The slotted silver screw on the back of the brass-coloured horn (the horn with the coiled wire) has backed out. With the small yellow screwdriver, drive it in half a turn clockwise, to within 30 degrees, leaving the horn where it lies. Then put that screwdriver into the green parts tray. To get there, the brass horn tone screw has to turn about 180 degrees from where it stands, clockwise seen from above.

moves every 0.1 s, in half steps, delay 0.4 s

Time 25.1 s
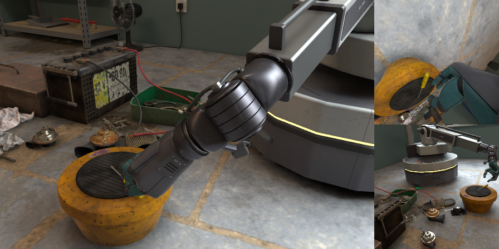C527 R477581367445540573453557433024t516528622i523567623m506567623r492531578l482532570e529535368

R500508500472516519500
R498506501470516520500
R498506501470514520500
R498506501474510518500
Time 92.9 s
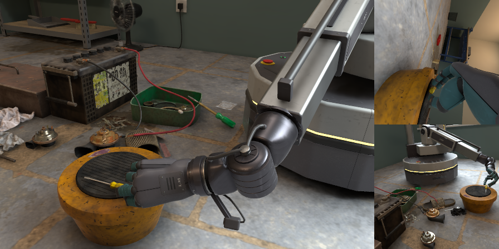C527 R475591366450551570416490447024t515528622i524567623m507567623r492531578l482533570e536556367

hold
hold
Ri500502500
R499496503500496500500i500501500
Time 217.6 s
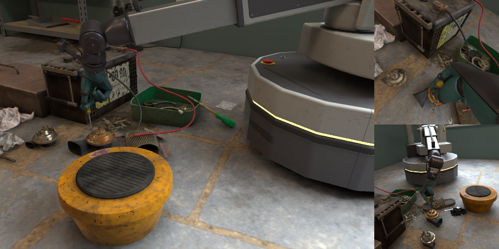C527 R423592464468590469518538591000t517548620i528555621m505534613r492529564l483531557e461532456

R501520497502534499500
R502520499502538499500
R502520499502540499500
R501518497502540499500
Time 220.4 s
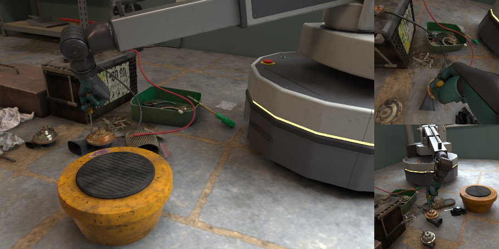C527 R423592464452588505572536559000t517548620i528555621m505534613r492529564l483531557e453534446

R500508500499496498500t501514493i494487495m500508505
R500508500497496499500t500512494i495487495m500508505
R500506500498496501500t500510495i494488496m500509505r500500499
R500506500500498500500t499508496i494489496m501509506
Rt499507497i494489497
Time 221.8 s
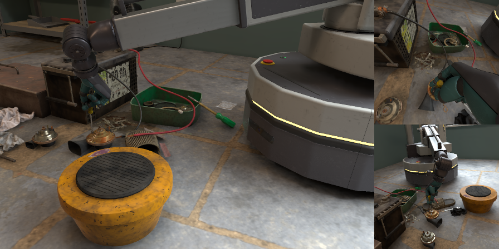C527 R424591464452588503570536562000t517548621i528559622m504536616r492529564l483531557e454533447

Rm501512507r500500502l501501503
Rl501501503
Rm501511507
hold
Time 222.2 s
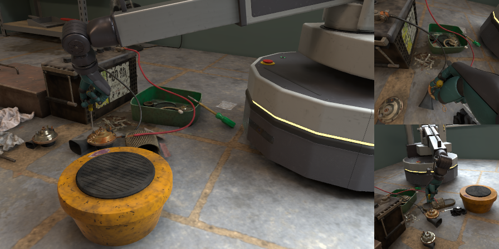C527 R424589464452588503570536561000t517548621i527560622m505535614r492529566l483530559e454531447

R500500500500496500500
R500500500500488500500
R500500500500478500500
R499500498501468502500
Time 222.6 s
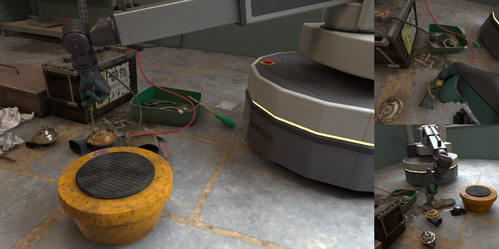C527 R424588463452588503570536561000t517548621i527560622m505535615r492529568l483531561e454531447

R501500497501462502500
R504498498501460502500m501510506
R502498499502460504500
R502500499502460504500
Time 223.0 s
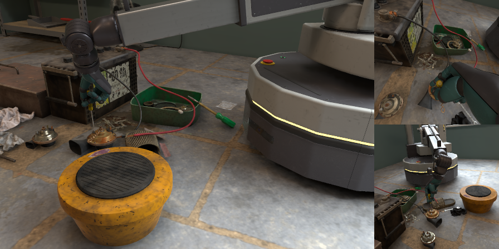C527 R424588463452588498563536569000t517548621i527560622m505536615r492529569l483531561e456531447

R502500499502460504500
R503498501502460504500
R504498500502462504500
R504500500502462504500
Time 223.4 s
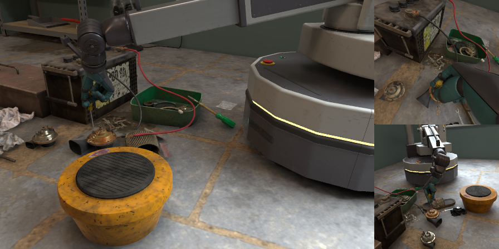C527 R424588462453587484539536585000t517548621i527560622m505535615r492529569l483531561e463530449

R503500501501460502500
R503500501501460502500
R502500504499462503500
R502500504499462503500
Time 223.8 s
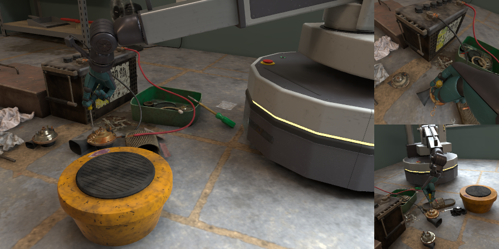C527 R425588462458586472512535593000t517548621i527560622m505535615r492529569l483531561e469531452

R502500504501460502500
R500500504500460500500i496489497
R500498504500460500500
R499498503500460500500
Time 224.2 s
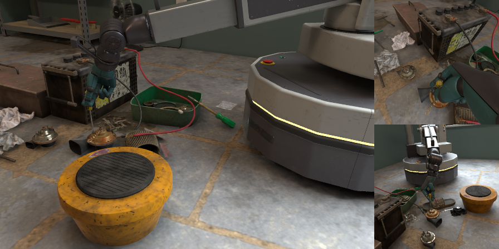C527 R425588462467586461484535592000t517548621i527560622m505535615r492529569l483531561e474531458

R499500503500462500500
R499500503498462501500
R500500504498460501500
R500500504500460500500m501509505
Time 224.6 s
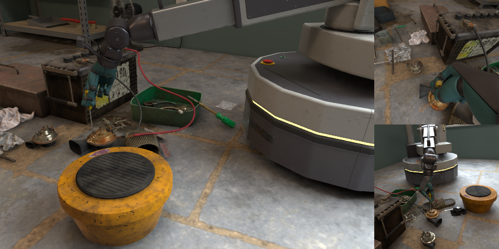C527 R426588462478586454460535585000t517548621i527560622m505535615r492529569l483531561e476531464

R499500503500460500500
R499500503500460500500m501510506
R499500503503462501500m501509506
R500500500503462501500m501510506
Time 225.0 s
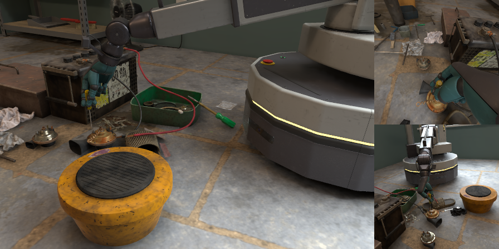C527 R427588462492586449437535570000t517548621i527560622m505535615r492529569l483531561e475531471

R500500500503460501500
R500500500503460501500
R502500499503460501500
R502500499504460500500
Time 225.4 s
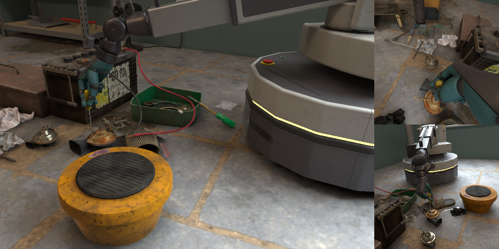C527 R427588463508587451418534546000t517548621i527560622m505535615r492529569l483531561e472531477

R501502497504462500500
R499502498504462498500
R499500498504460498500
R499500498506460499500
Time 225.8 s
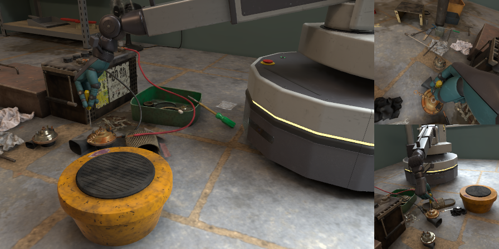C527 R428588463522588457408533520000t517548621i527560622m505535615r492529569l483531561e468531481

R501502497506460499500
R501502497506462499500
R499502498505462497500
R499504498505460497500
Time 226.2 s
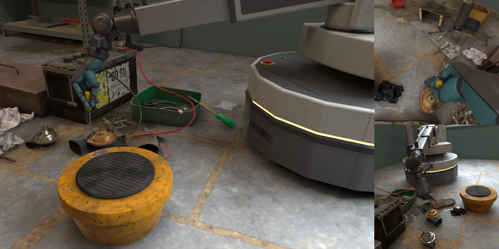C527 R428588463534589468406533494000t517548621i527560622m505535615r492529569l483531561e463530483

R499504498505460497500
R501504497505460497500
R501504497504462495500
R499504498503462496500
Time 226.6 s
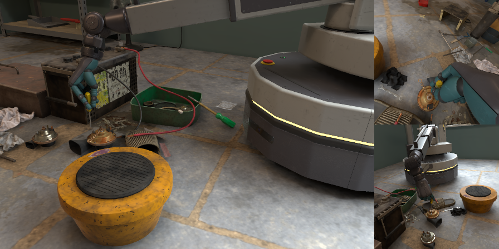C527 R429589463542589483412535469000t517548621i527560622m505535615r492529569l483531561e457530483

R497504499503464496500
R499502498503470496500
R499502498503478496500
R500500500501484497500
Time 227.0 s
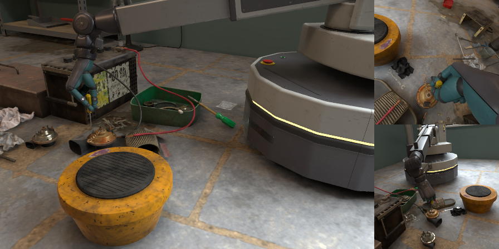C527 R429590463546589500425538446000t517548621i527560622m505535615r492529569l483531561e450530481

R498500501499490498500
hold
hold
hold
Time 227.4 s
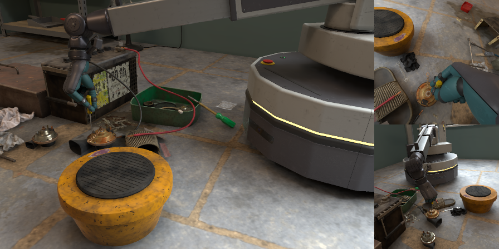C527 R429590463547588511439541432000t517548621i527560622m505535615r492529569l483531561e445531479

R503500501
R504500503
R504500503
R504500503
R503502501
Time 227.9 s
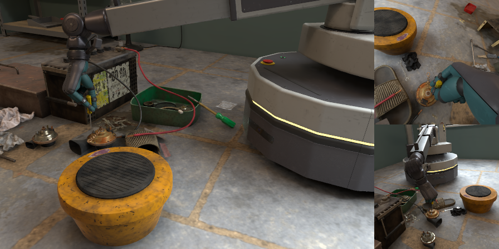C527 R429590463547587512441541430000t517548621i527560622m505535615r492529569l483531561e443531479

R501502502
R500502500
R500504500
hold
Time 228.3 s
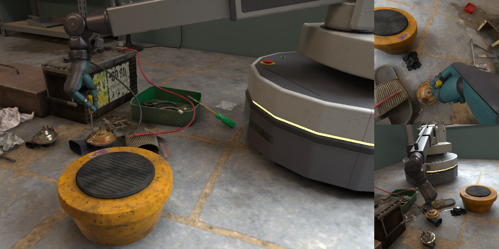C527 R430590464547587511441541430000t517548621i527560622m505535615r492529569l483531561e444531480

R500500500
hold
Rm501509506
Rl501500500
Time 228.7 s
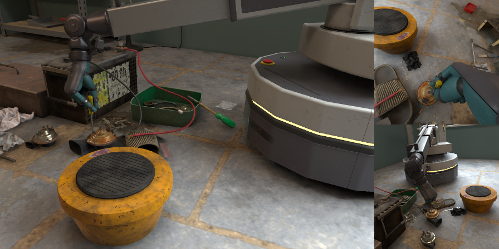C527 R430591464547587511441541430000t517548621i527560622m505535614r492529569l483531561e444532480

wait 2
Rm501510506
R500498500l501500501
hold
R501498502
hold
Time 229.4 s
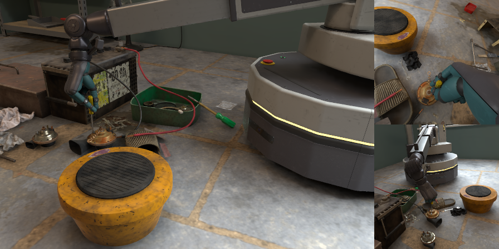C527 R430591464547587511441541430000t517548621i527560622m504535615r492529568l483531561e444532480

R501500502
hold
hold
hold
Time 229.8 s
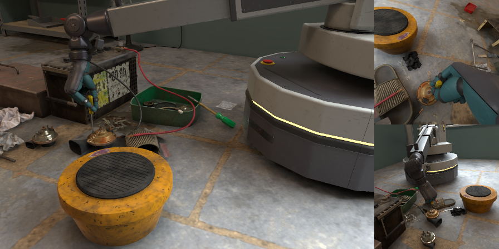C527 R430590464547587511441541430000t517548621i527560622m505535615r492529568l483531561e444531480

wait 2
R501500502
hold
R500502500
R500504500
hold
R500500500
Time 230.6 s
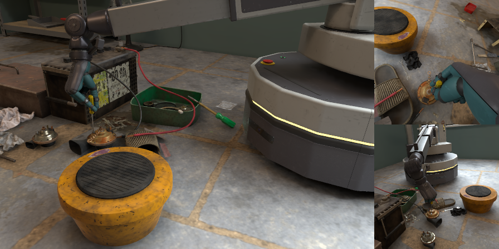C527 R430590464547587511441541430000t517548621i527560622m505535615r492529569l483531561e445531480

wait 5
Ri497490497
hold
hold
hold
R499502498
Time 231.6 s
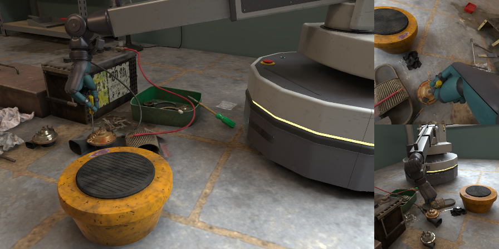C527 R430591464547587511441541430000t517548621i527560622m505535615r492529569l483531561e445532480

hold
R500500500i496490497m501509505
Rt499504498
hold
Ri495488497m501510507r500500498l501500500
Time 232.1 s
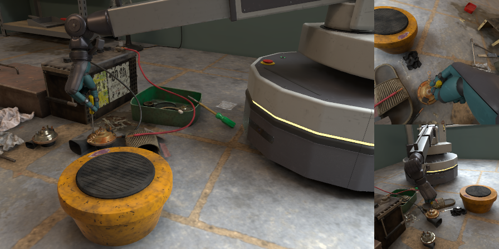C527 R430591464547587511441541430000t517548621i528560622m505535615r492529569l483531561e445532480

hold
hold
R498498501t498502499i496488497m501511506
Ri496489497r499500499
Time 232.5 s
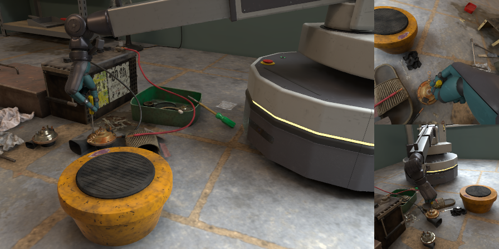C527 R430591464547587511441541430000t518549621i528560622m505536615r492529569l483531561e445532480

R498498501r499500500l501501501
R498500501l501501502
hold
hold
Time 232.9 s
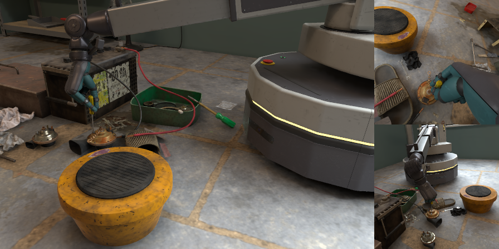C527 R430591464547587511441541430000t518549621i527560622m505536616r492529568l483530561e445531480

hold
R501500502
hold
R502500504
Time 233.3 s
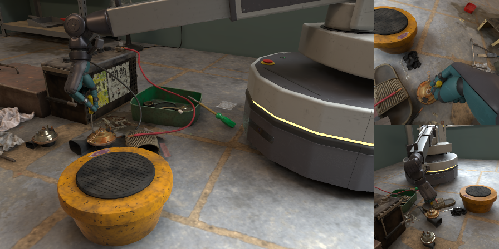C527 R429590465547587511441541430000t517549621i527560622m505536616r492529569l483531562e444531480

hold
hold
hold
R500502500
hold
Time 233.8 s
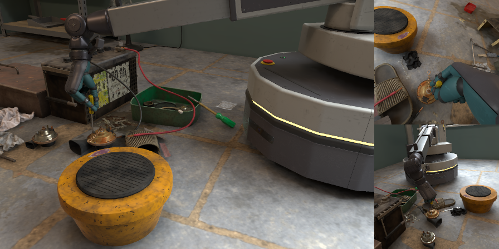C527 R430590465547587511441541430000t517549621i527560622m505536616r492529569l483531562e444531481

R500502500
R500502500
R500504500
hold
R500500500
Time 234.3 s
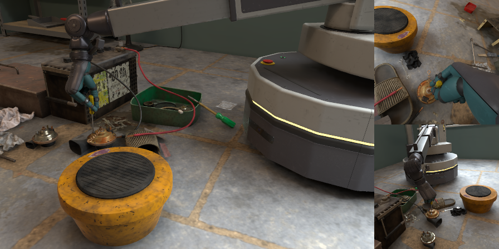C527 R430591465547587511441541430000t517549621i527560622m505536616r492529569l483531562e445532481

Ri496488497m501511506
Rr500500498l501500500
hold
hold
hold
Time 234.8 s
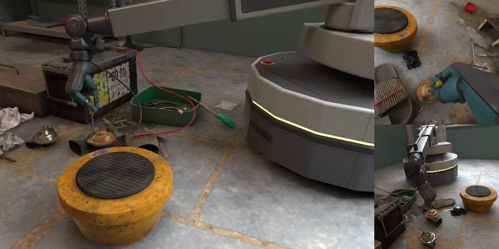C527 R430591465547587511441541430000t517549621i527560622m505536615r492529569l483531562e445532481

R496500502498506496500i495489497
R493500504495510491500r500500499l501500501
R491500505494512489500
R493500504495510491500
R496500502497506495500
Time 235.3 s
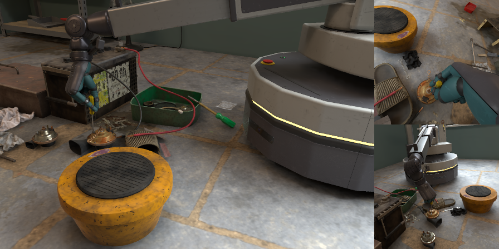C527 R430591465547587511441541430000t517549621i528560622m505536615r492529568l483531561e445532481

R498500501r499500500
hold
hold
Rt499504498i495488496m501510506r500500499
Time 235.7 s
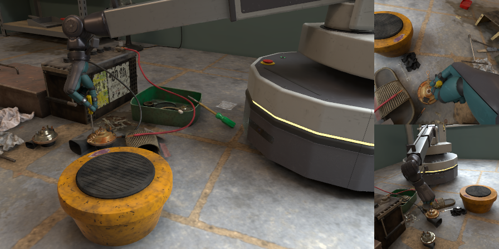C527 R428591466553585505438543434000t517549621i527560622m505536615r492529568l483531561e441533484

R500502500500502500500t499506497i495487496r500500497l501500499
R500504500500504500500m501509505r500500496l501500498
R501508502500504500500t499506497i495486496l501500497
R501508502500504500500t499507497m501508505r500500496
Rt499509496i495485496r500500496l501500498
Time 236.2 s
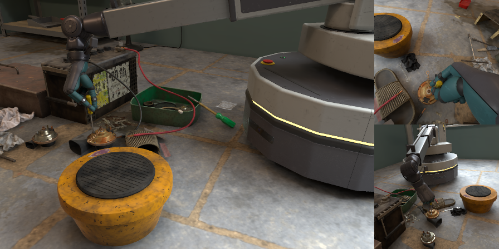C527 R428591466554584504438543434000t517549621i527560622m505536615r492529569l483531561e441533484

R500506500500502500500
hold
hold
Rt500513494i494484495m501507505
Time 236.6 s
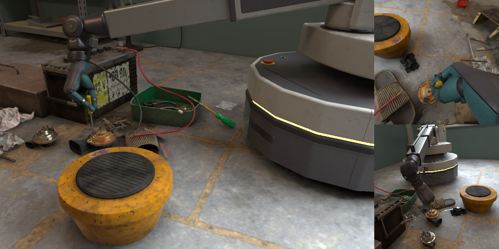C527 R428591466554584502436542436000t517549620i527560622m504535614r492529566l483530558e441533484

R500510500501502497500t502523486i493479492m500502502r499500500l501500502
R498514501500506496500t503528482i492477491m500500501l501500501
R496514502500508496500i493476490m500501500r500500499
R497514504501508497500m501505504
Rt502528481m501506504r500500498
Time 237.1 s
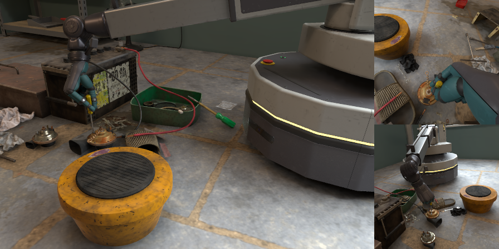C527 R428591466554584502436542436000t517549621i527559622m504535614r492529564l483530557e441534485

R501516502l501501500
hold
Rt502527482m501505503
R504514503
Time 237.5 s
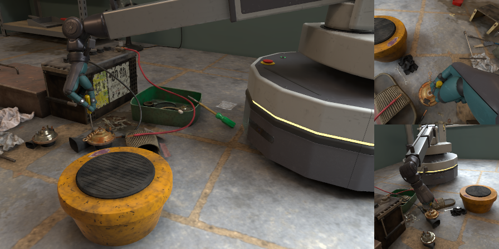C527 R427592465556583498434543439000t518549620i526557622m503531611r492529564l483530557e440535485

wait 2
R503516505497500499500
R503516510493500499500
R504518512488502499500
R503518510488504499500
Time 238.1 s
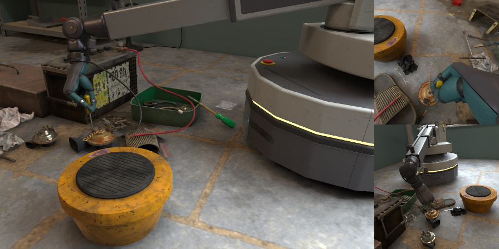C527 R427592466556583498433543439000t518550620i526557622m504530610r492529564l483531557e441535485

Rm501505505
hold
Rt502526483
hold
